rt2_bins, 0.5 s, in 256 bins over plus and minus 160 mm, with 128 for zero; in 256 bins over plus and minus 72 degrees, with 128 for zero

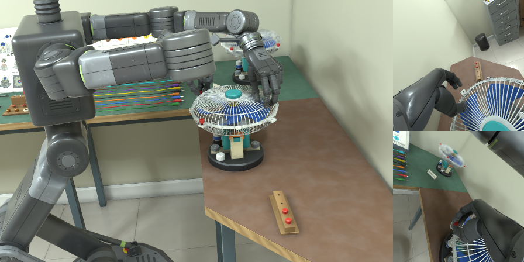R 392 -28 189, 10 6 -99, 84 53 12, 4, tips 16 38 123, 25 57 126, 6 57 124, -11 43 56, -22 42 51. L 518 -231 221, 2 -10 -99, -17 98 -11, 39, tips 15 -20 124, 24 -74 126, 6 -75 125, -10 -40 66, -21 -39 60. Camera 110 -1194 688, 19 86 -47, 96 -26 -7

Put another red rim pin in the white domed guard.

0 128 129 125 128 128 128 255 128 128 128 127 127 127 128 128 128 128 128 128 128 128 128 127 128 127 128 128 128 142 128 128 128 128 128 128 128 128 128 128 128 128 128 128 128
